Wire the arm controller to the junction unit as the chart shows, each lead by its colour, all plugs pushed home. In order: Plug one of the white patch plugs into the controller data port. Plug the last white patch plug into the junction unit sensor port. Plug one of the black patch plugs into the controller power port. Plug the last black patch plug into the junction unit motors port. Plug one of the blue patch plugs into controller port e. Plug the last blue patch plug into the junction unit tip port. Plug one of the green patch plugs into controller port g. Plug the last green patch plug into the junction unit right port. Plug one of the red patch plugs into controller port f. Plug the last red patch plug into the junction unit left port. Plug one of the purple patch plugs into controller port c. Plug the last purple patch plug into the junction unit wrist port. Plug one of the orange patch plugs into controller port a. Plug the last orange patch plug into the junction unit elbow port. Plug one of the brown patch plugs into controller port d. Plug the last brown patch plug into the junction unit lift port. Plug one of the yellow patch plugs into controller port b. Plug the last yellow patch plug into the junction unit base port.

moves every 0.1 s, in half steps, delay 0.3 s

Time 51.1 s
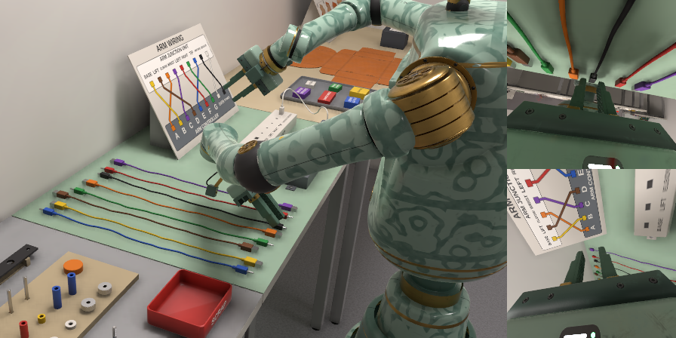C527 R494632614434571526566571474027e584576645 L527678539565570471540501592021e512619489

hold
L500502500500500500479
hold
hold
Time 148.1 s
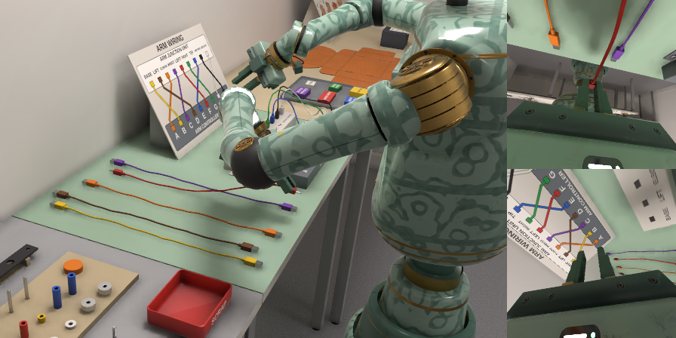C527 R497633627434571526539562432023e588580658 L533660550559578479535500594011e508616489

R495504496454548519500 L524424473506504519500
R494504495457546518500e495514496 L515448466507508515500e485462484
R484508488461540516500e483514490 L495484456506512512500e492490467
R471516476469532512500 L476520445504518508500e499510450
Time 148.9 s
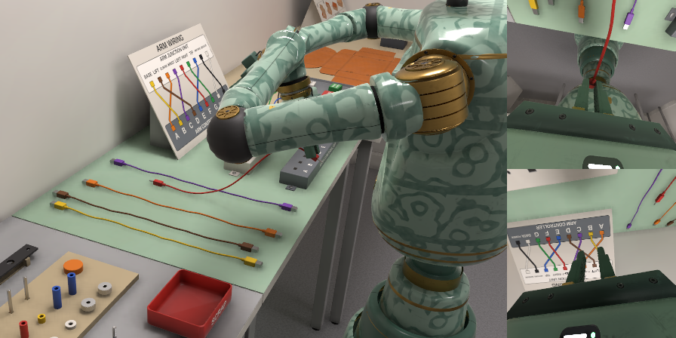C527 R492636623434571526468505405023e584589655 L539635536534593485544499590011e499600477

R425540433 L454564434502524504500
R425540433 L458560439502522504500
R430540434 L465546452500518503500
R430540434500500500500e443518409 L478532466500512503500
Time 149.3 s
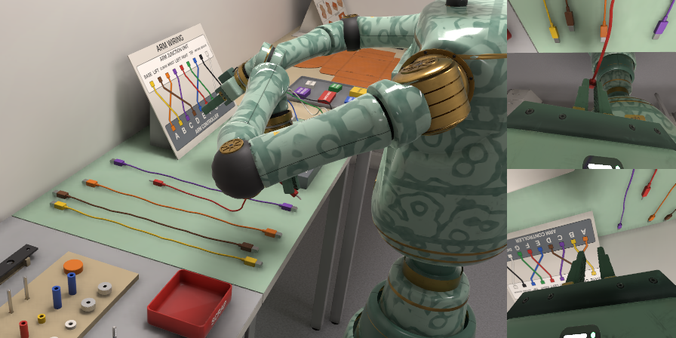C527 R476646609435571526462500407023e564597639 L527652519529593479563498578011e505609457

R437546434e451516405 L489516485500506503500
R447550434e462520400 L496506495
R461548442e475520409
R474544451
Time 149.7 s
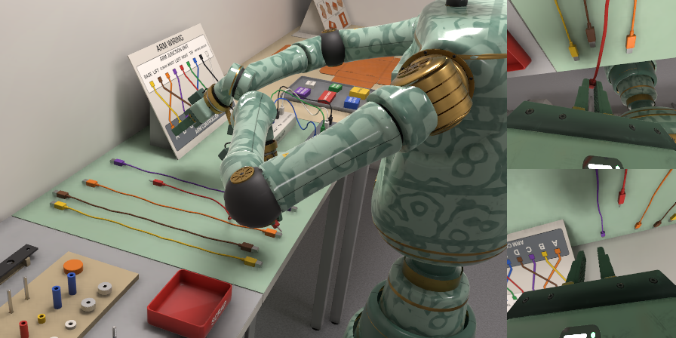C527 R461654596435571527462500408023e554601624 L521661510525594477571499571011e509613450

R485530467
R494516481
hold
R500500500
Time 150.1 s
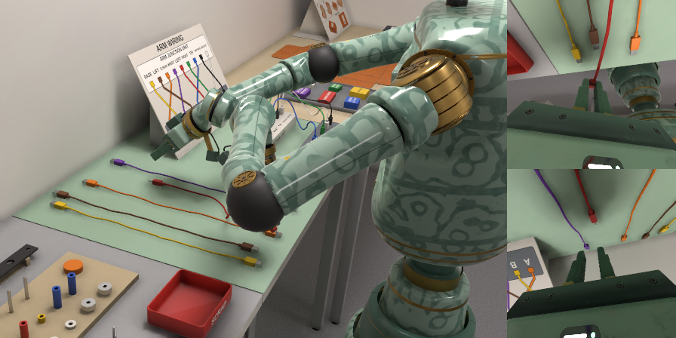C527 R451666582435571527462500408023e547605601 L520662510524594476571499570011e509613450

R500500500
hold
hold
hold
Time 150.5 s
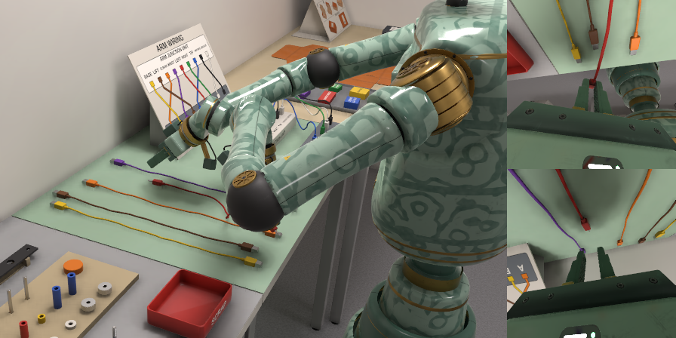C527 R451667581435571527462500407023e547606599 L520662510524594476571499570011e509613450

R506508499500496500500
R510520497500492500500
R512534497502490501500
R514544495502488501500
R511542495500490500500
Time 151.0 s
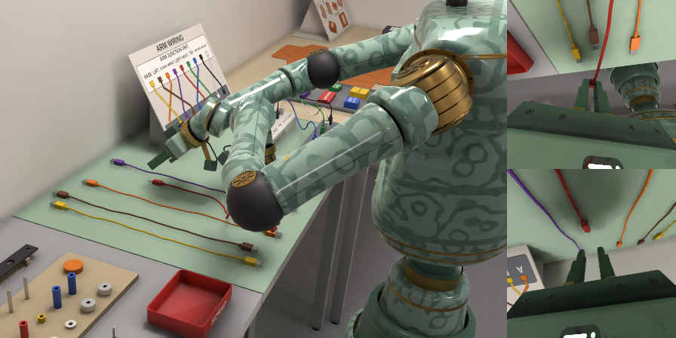C527 R452669580434571525464500407023e548606600 L520662510524594476571499570011e509613450

R507534498500494500500
R504520498
R501510498
hold
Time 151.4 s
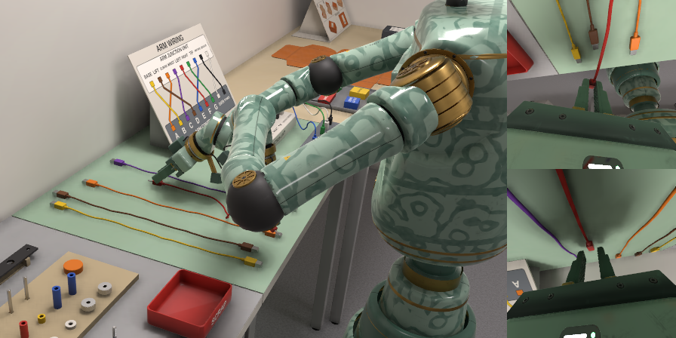C527 R454679580432571521471500404023e550611600 L520661510524594476571499570011e509613450

R502500501
R502498501499500502477
hold
R500500500500500500500
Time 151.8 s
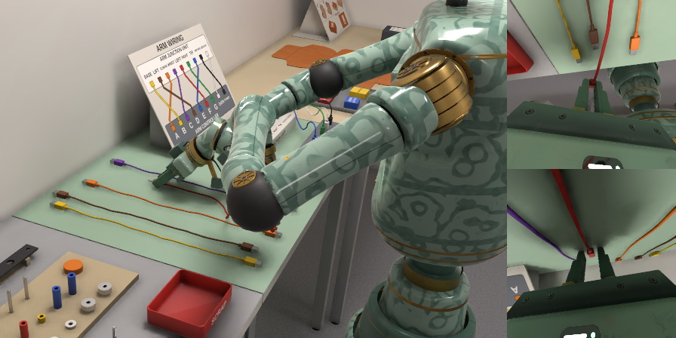C527 R454680579432570520472501404023e550612599 L520661510524594476571499570011e509613450

hold
hold
hold
R504486498 L496498502502498504500
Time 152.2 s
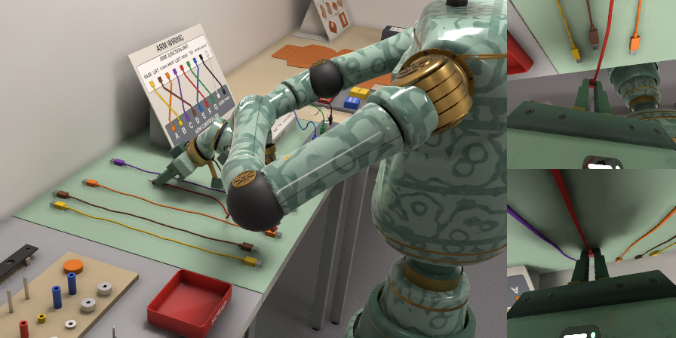C527 R454680580432570520472500404011e550612599 L520661510524594476571499570011e509613450

R508472496e497484525 L490496507504496508500
R514452498504496498500 L481492516508492513500
R518438499510492497500 L472488522513488519500
R524434505520480493500 L466486527515484523500
R527438510534468488500 L462486529517482525500
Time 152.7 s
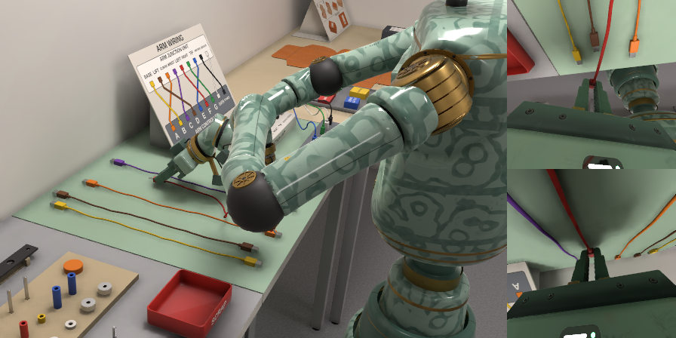C527 R455677579432570520472500404011e550611602 L519661511522595478570500571011e509613450

R530452517547456483500e499450546 L459486532517482527500e510518503
R532462524557446480500e498444540 L459484532519482529500
R533468526559442477500 L460484530519482529500
R533468526561442478500 L459482529517482527500
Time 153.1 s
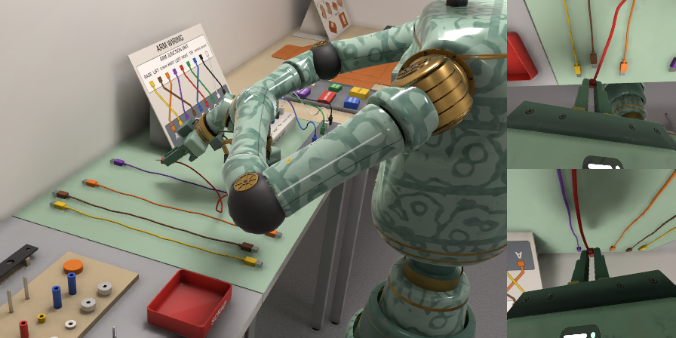C527 R460664580432571520487516402011e550604613 L511658516508599490561503579011e510614449

R534468525561442478500 L459482529517482527500
R533468526561442478500 L460484530517484527500
R532468531561440478500e506438526 L466484532516486526500
R532470534561440478500e508436526 L476482537514488525500
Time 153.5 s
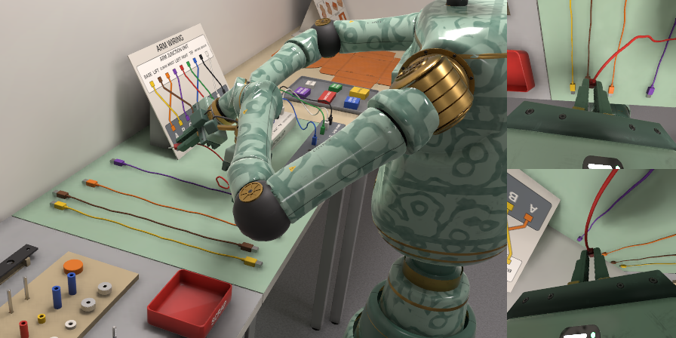C527 R468655586434571523537559428011e551589624 L501654524485599505547503588011e512618451

R533472539559440477500e514440528 L486482542511492523500
R534474545559440477500 L499486546510496520500
R536474546559440477500 L505486548509498519500
R536474546559440477500 L507486548507500518500
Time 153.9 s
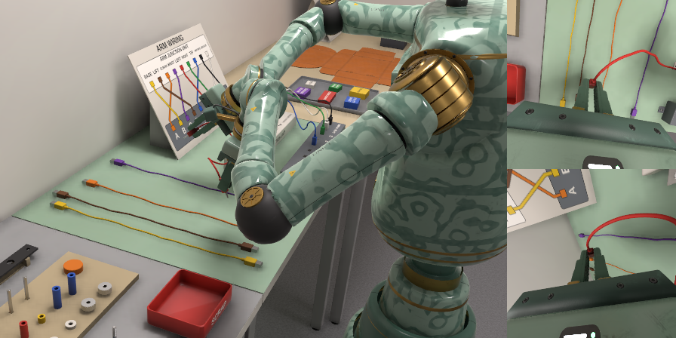C527 R475649593434571525569570485011e553576630 L494651532465593513537501593011e513622456

R533474549557440477500e536460536 L507486548505500516500
R533476549557440477500e543482544 L508486550507500518500
R535478548557442477500e544486542 L508486550507502518500
R533478544553446479500e545490540 L509486549507502518500
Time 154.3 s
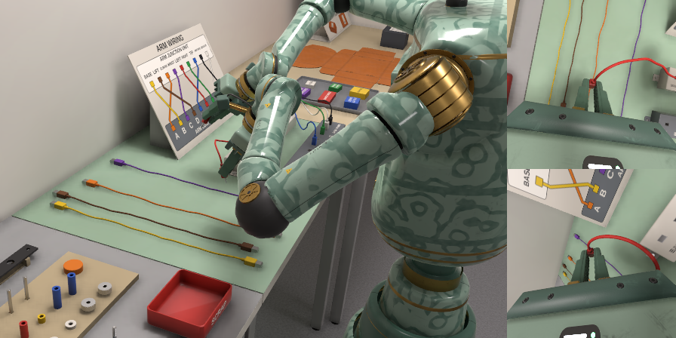C527 R483643603434570526572550547011e560565638 L495648543453586518536500593011e513625466

R524482535542456484500e536488529 L507486548508500516500
R517486525531468488500e529494524 L509486546507500515500
R511492513518480493500e520506517 L506488539505500514500
R505496506507492498500e512512511 L505490531505500511500
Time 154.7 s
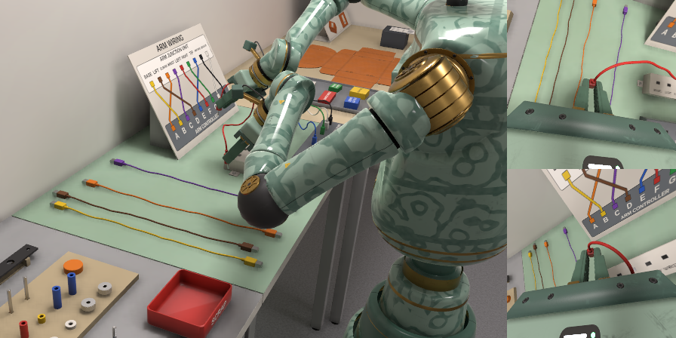C527 R489639612434571526551516585011e567563645 L496645552443579522537500593011e514626473

L503492520504500508500
L503494510
hold
hold
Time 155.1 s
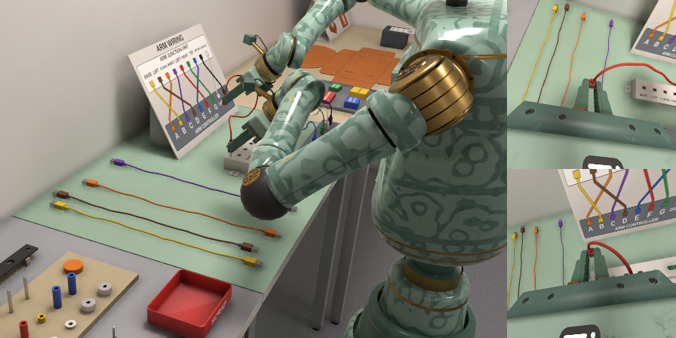C527 R492637616434571526536500593011e572564648 L497643561436572525536500593011e515627481

hold
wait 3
R500500497
hold
hold
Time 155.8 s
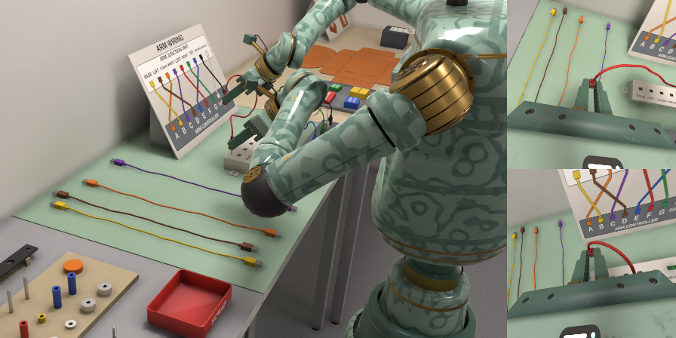C527 R492637616434571526536500593011e572564649 L498642563434571526536500593011e515627482

R502498501
hold
B499497500
B498491500
B497483500
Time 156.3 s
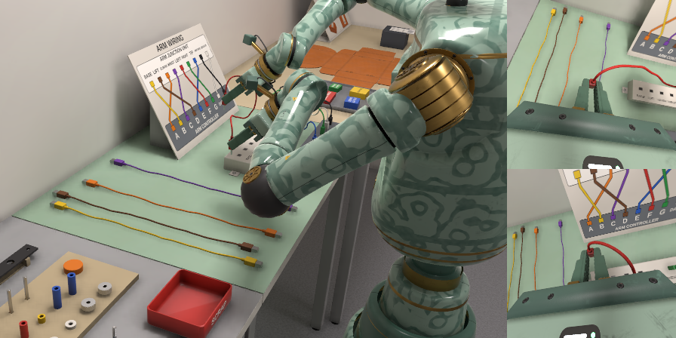C527 R492637616434571526536500593011e572564648 L498642563434571526536500593011e515627482

B496477500
B495471500
B494465500
B493461500
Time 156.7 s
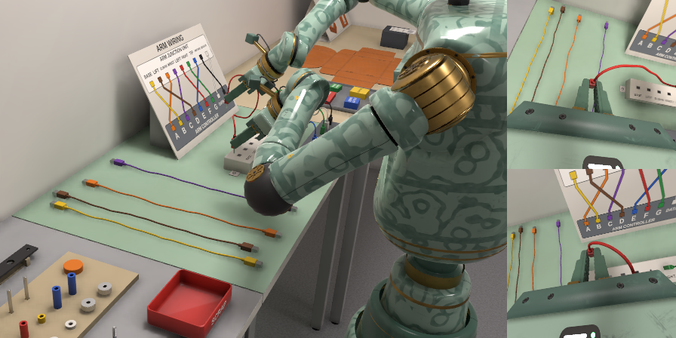C527 R494637619434571526536500593011e574564652 L500642566435571526537500593011e517627486

B492456500
B491452500
B491451500
B491448500
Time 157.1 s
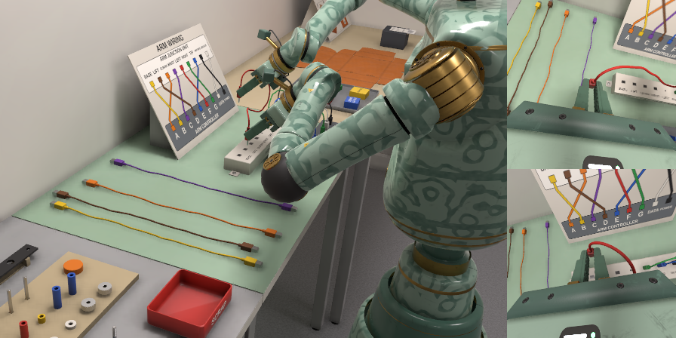C527 R502637632434571526536500593011e582564665 L508642579435571526537500593011e525627499

B491448500
B491449500
B491449499
B491451499
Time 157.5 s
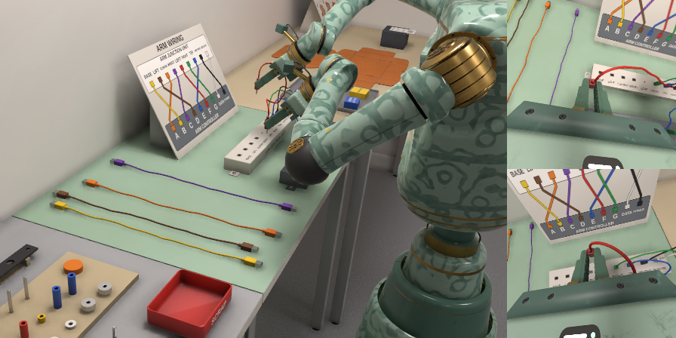C527 R514637651434571526536500593011e594564684 L520642598435571526536500593011e537627518

B491455500
L500500497 B492459500
B494463500
B495469500
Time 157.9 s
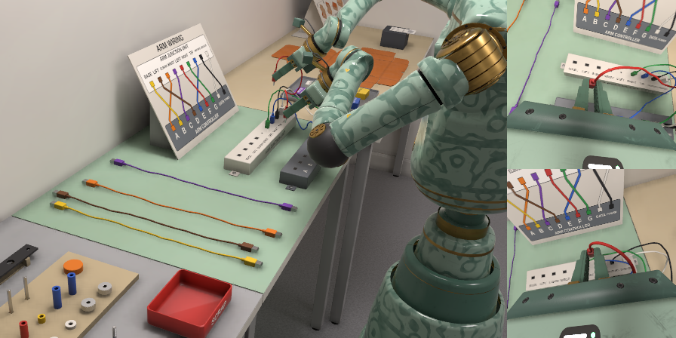C527 R528637674434571526537500593011e609564708 L534642620434571526537500593011e552627542

B495474500
B496481500
B498487500
hold
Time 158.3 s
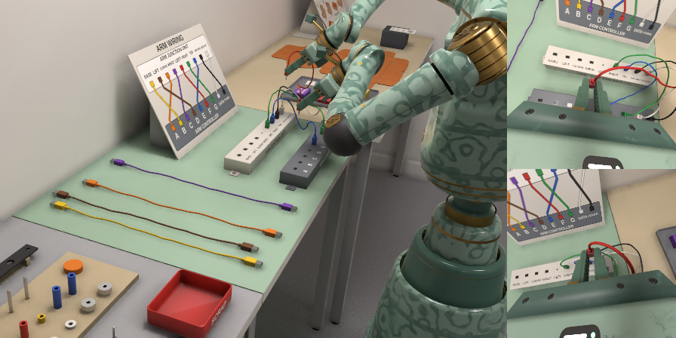C527 R536637687434571526537500593011e617564720 L542642633434571526537500593011e559627554

hold
hold
hold
hold
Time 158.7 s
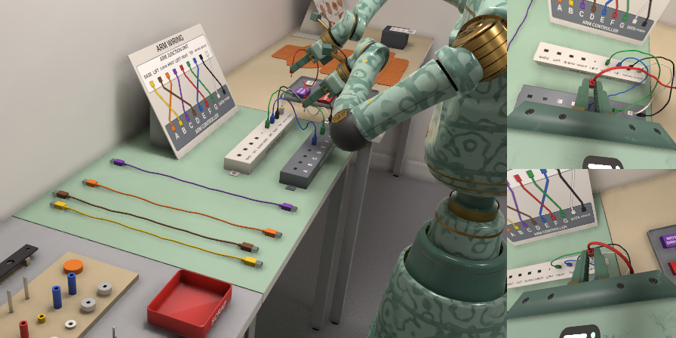C527 R538637691434571526537500593011e619564723 L544642637434571526537500593011e561627557

hold
hold
hold
hold
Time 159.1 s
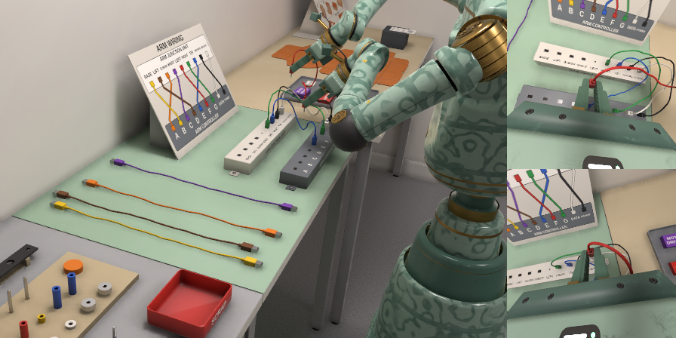C527 R538637691434571526537500593011e619564723 L544642637434571526537500593011e561627557

R507506508 L516504505
R513514517 L535510510
R520522530 L559520518500500503500
R524528538 L577530524
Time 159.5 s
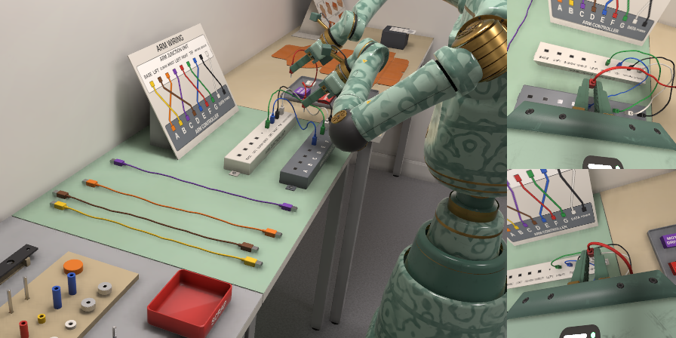C527 R538637691434571526537500593011e619564723 L544642637434571526537500593011e562627557

R522526534 L572542520500500503500
R517520525 L553554516
R509510511 L523564509
L498564506
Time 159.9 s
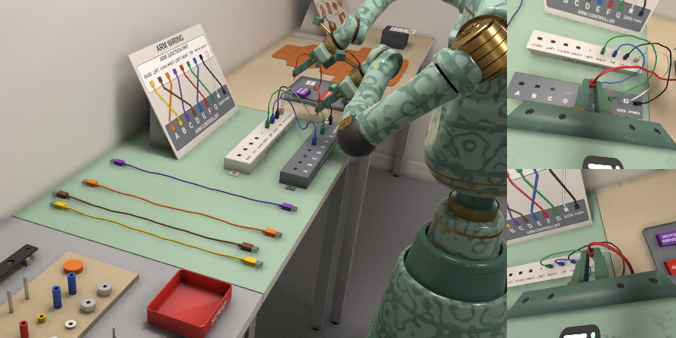C527 R543642697434571526537500593011e625568728 L558648641434570526537500593011e570634563

L479544509501500498500
L467516511
L470498510
L480490507
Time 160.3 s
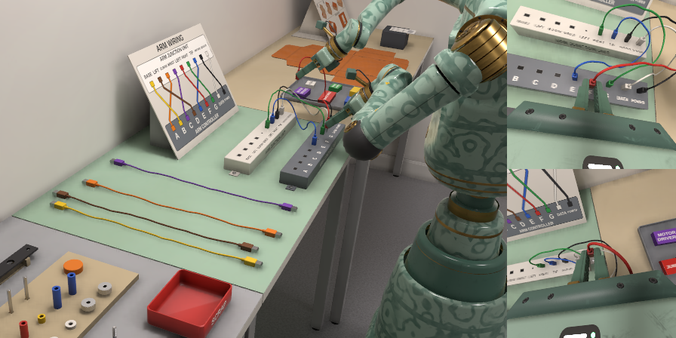C527 R544644700434571526537500593011e626569729 L561661644433569526536500593011e569633563

L490492503
hold
R500500500
hold
